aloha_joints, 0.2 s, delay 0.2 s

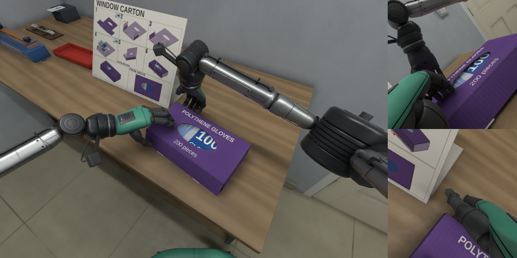R joints 70 11 -66 76 50 -88 89, 546 50 52, -30 40 -87, 79 -41 -46, 0, tips 65 96 80, 23 83 105, 5 84 111, -13 79 106, -32 69 91. L joints 28 59 -42 111 111 -30 -59, 462 101 48, 22 -47 -85, -38 77 -52, 76, tips 17 2 124, 21 -88 125, 4 -89 125, -12 -88 122, -27 -89 109. Torso joints 251. Base. Head 0 44. Camera 132 0 478, 63 0 -78, 0 -100 0
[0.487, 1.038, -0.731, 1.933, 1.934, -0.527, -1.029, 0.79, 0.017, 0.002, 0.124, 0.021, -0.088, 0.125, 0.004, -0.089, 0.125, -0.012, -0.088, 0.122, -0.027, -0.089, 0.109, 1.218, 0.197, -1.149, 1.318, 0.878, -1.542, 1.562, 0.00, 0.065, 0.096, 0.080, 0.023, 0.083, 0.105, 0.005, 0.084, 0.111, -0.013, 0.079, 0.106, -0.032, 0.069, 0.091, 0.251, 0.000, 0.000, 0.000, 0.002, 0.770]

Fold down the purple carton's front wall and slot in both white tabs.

[0.617, 1.058, -0.851, 1.943, 1.789, -0.532, -0.854, 0.60, 0.010, -0.016, 0.124, 0.021, -0.088, 0.125, 0.004, -0.089, 0.125, -0.012, -0.089, 0.122, -0.028, -0.090, 0.109, 1.217, 0.195, -1.150, 1.325, 0.881, -1.544, 1.564, 0.00, 0.064, 0.096, 0.080, 0.023, 0.076, 0.104, 0.005, 0.084, 0.112, -0.013, 0.078, 0.105, -0.032, 0.068, 0.091, 0.250, 0.000, 0.000, 0.000, 0.002, 0.769]
